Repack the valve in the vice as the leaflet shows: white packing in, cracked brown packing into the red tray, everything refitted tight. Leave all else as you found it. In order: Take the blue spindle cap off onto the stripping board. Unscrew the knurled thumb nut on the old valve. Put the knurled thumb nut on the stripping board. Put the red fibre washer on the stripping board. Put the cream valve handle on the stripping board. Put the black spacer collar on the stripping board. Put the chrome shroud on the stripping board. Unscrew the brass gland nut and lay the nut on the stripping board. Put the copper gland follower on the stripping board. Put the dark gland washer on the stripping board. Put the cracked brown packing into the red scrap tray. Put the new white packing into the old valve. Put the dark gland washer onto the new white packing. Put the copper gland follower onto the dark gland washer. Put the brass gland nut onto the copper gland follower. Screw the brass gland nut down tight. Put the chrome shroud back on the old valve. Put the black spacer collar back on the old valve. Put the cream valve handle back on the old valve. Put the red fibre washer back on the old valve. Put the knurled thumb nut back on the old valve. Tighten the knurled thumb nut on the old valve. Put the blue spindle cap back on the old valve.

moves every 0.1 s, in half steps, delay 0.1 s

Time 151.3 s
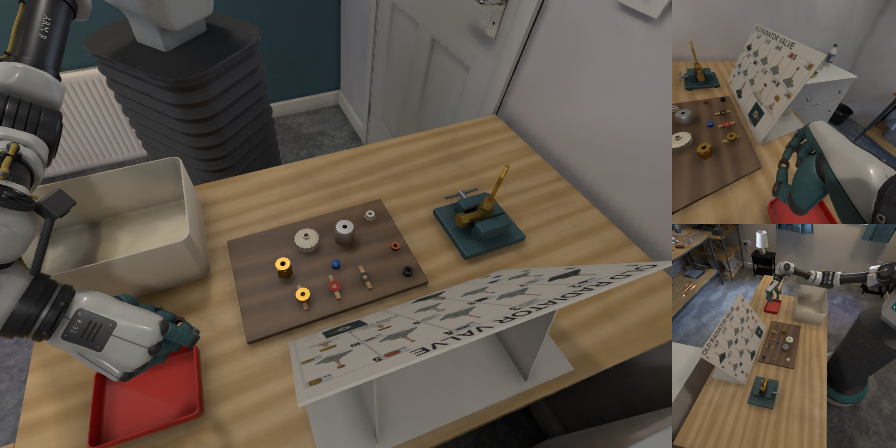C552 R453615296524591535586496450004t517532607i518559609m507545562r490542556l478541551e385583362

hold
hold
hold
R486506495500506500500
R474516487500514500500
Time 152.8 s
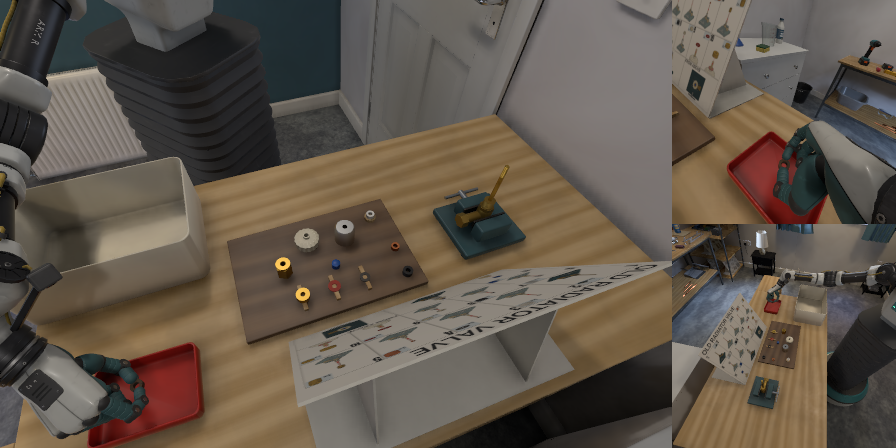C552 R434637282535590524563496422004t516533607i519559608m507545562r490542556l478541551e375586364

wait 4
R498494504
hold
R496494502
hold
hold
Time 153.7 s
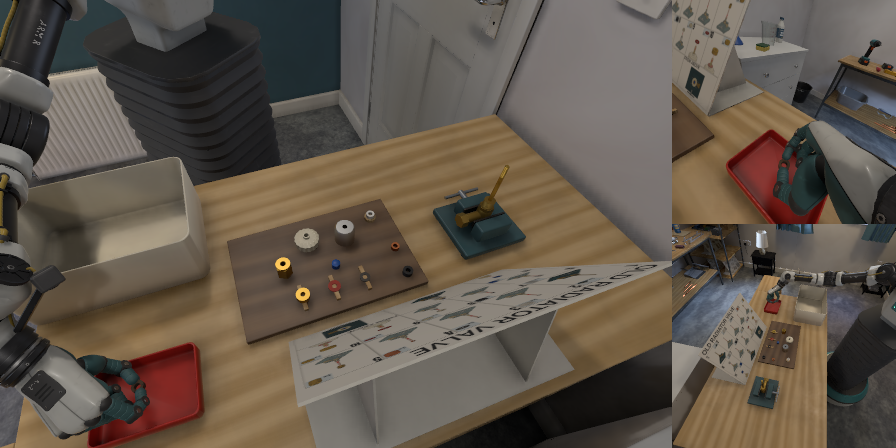C552 R434638282535591524563496422004t516533607i519559608m507545562r490542556l478541551e375587364

hold
R500508506
R498524506502500500500
R498538504
R498542504500500500500
R500536504
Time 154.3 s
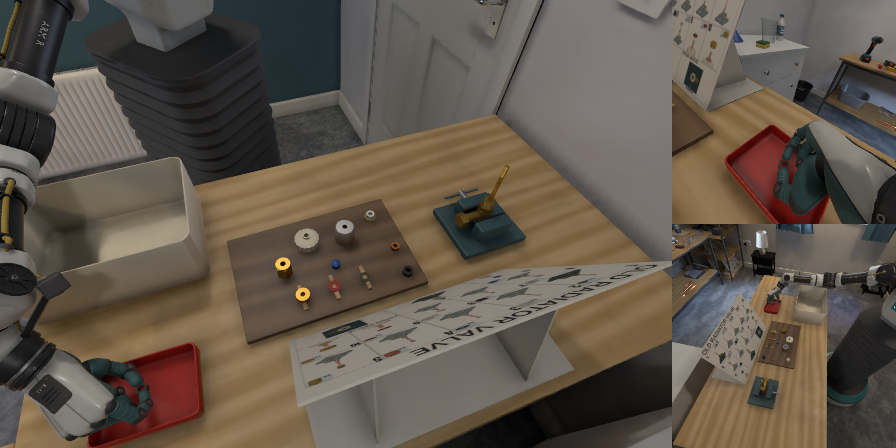C552 R434643282535590525563497422004t516533607i519559608m507545562r490542556l478541551e378588365

R500526504
R500512504
Rt501505497i501492496
hold
hold
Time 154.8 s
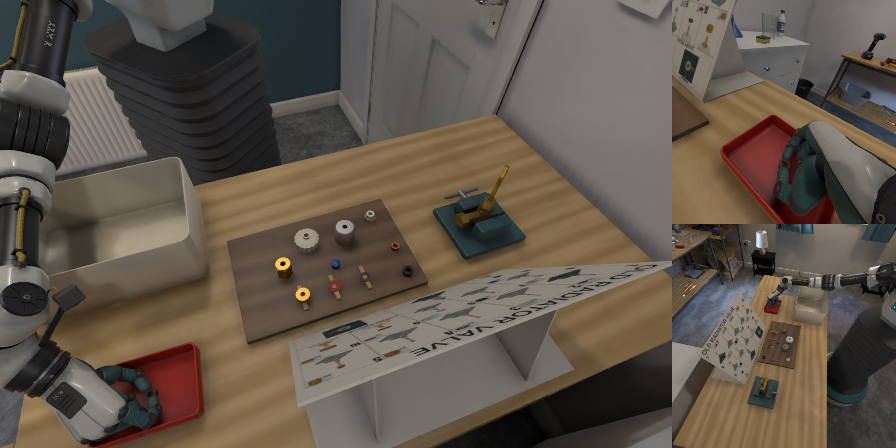C552 R434649282535590524563497422004t516533607i519559608m507545562r490542556l478541551e383589364

R498498506500502500500t500502498i501496498
R498496506500504500500t499500500i501500500
Rt499498500i500502500
R498494504500502500500t499495501i499504500
R498484504t500493500i499507500m500499503r500499502l500499501
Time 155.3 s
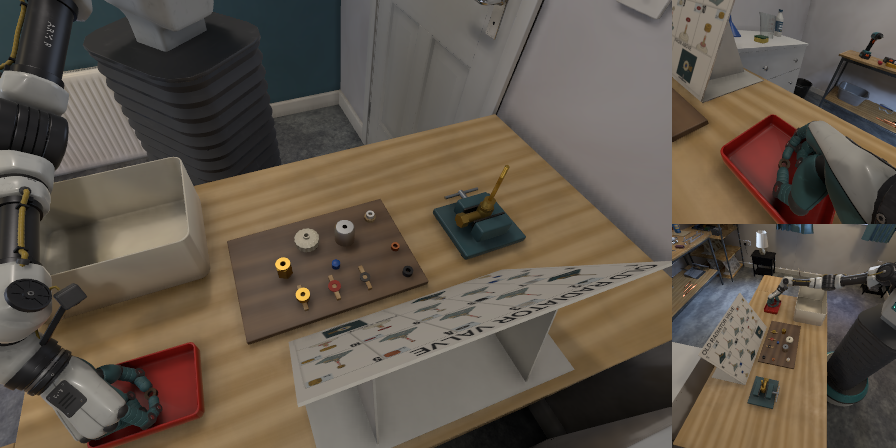C552 R434649282536590524561497421005t516532606i519560608m507545562r490542556l478541551e381589365

R498468504t500493500i499506500m500498507r500497503l500498505
R498446504t501498500m500498507r500499506
R500428504t501501500m500500506r500499504
R500414504m500501505r500500503l501500502
R500410506m500501504r500500502l501500502
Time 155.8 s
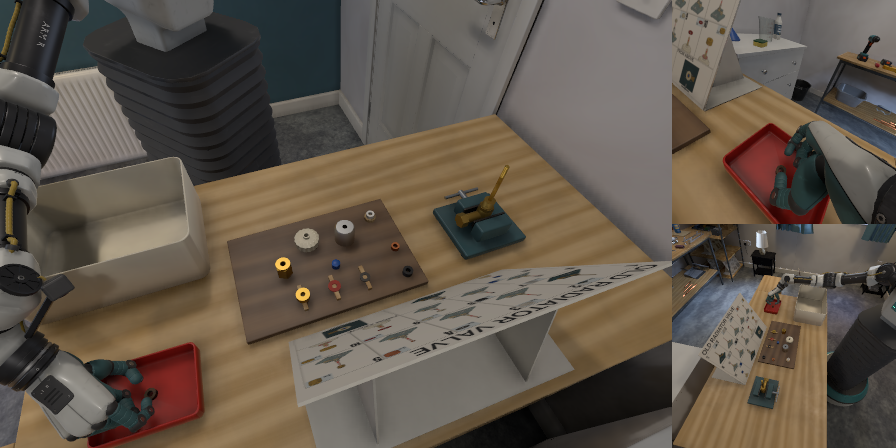C552 R434641282536590524561497421014t517526607i517567608m507543570r490540561l478539556e376588365

R500420504r500500502
R498440504r500500502l500500502
R498466504r500500502l500500502
R498484504r500500502
hold
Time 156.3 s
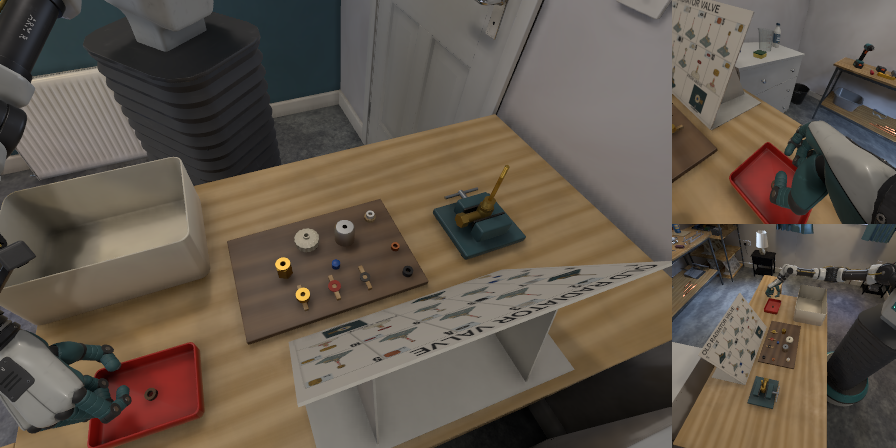C552 R434625282535590524561497421014t517527607i517567608m507544574r490540564l479539558e369581363

hold
B501502500
R500496504 B504507498
B509515496
B515524494
B520532492
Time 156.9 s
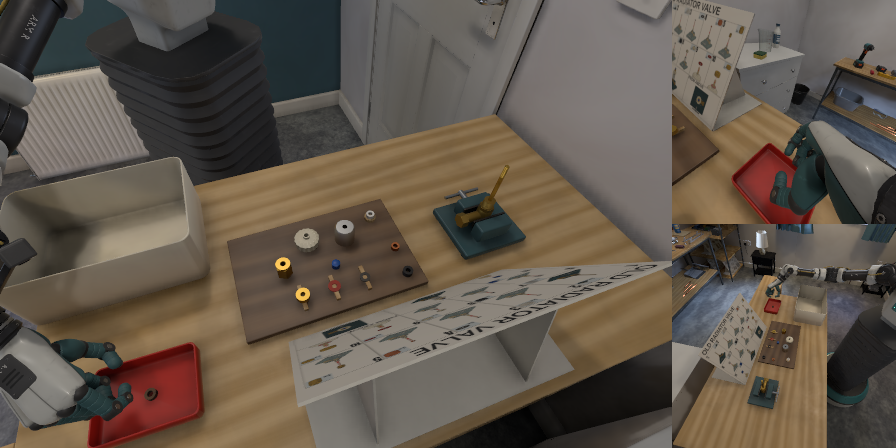C552 R435625283536590524561497421014t517527606i517567608m507544574r490540566l479539559e371581365

B524539490
B527545489
B531550488
B534555486
B536558485
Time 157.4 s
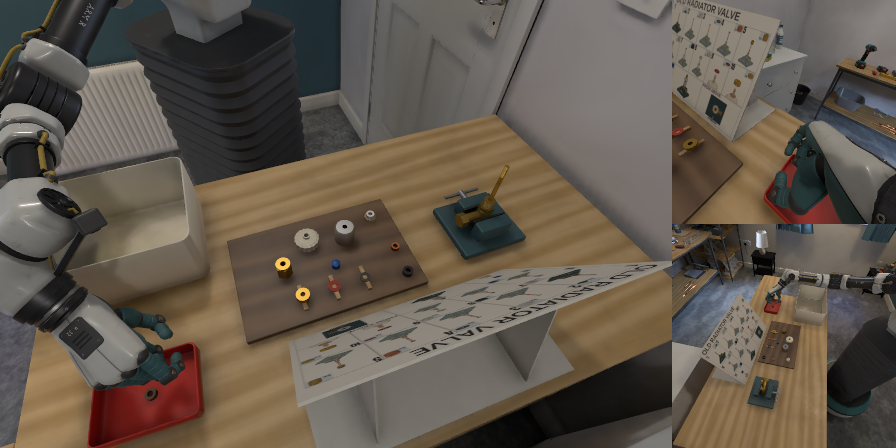C552 R450625293537590522558497419014t517527606i517567608m507544574r490540566l479539559e388581377

B538560484
B539562484
B538562485
B538561485
B536558485
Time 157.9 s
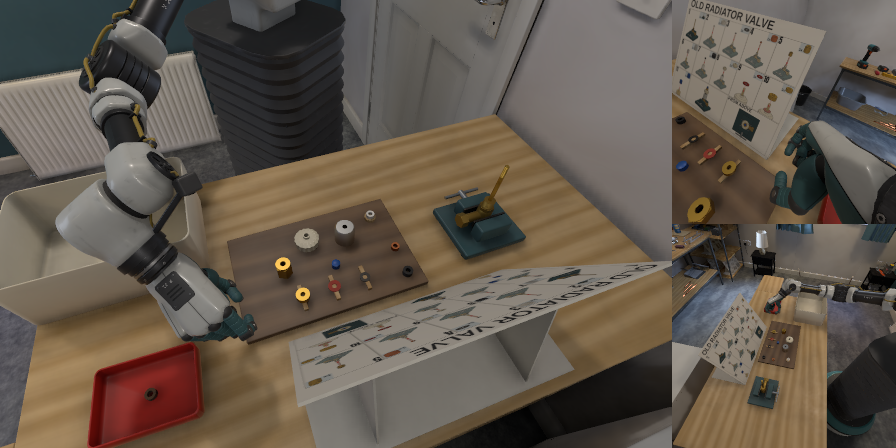C552 R473625307538590520553497415014t517527606i517567608m507544574r490540566l479539559e416581394

B534555486
B531551487
B527544489
B524538490
B519531492
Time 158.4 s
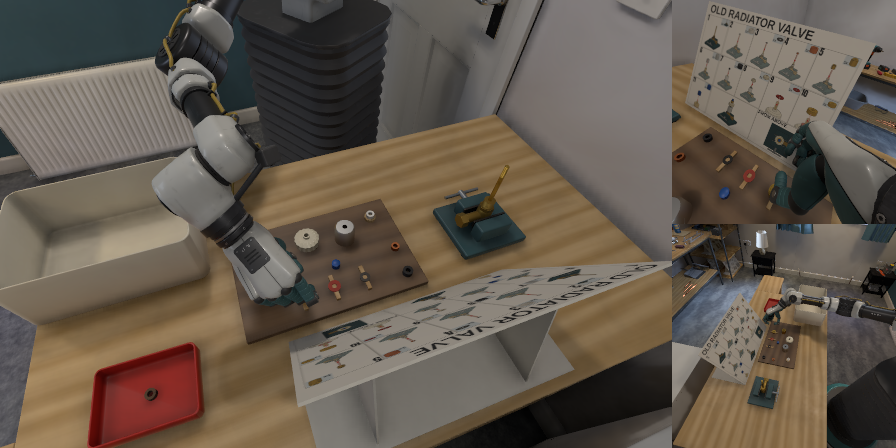C552 R494625319539590518549497413014t517527606i517567608m507544574r490540566l479539559e441581408

B515524494
B510516496
B505508498
hold
hold
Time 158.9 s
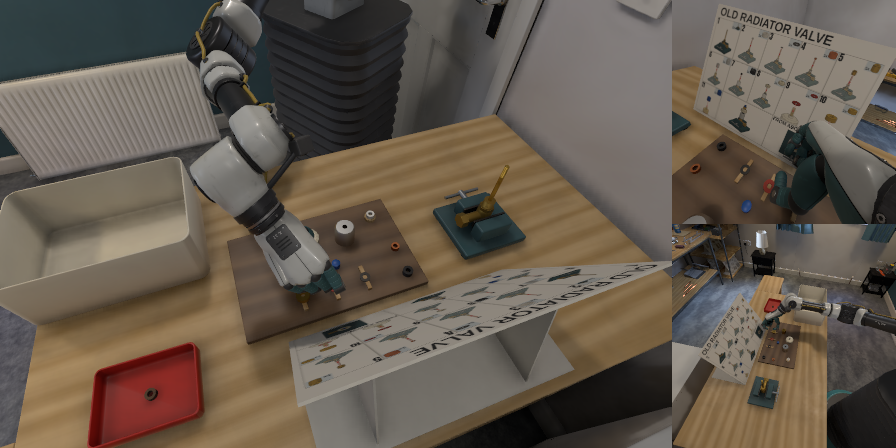C552 R503625323539590518547497412014t517527606i517567608m507544574r490540566l479539559e451581413

hold
hold
hold
hold
hold
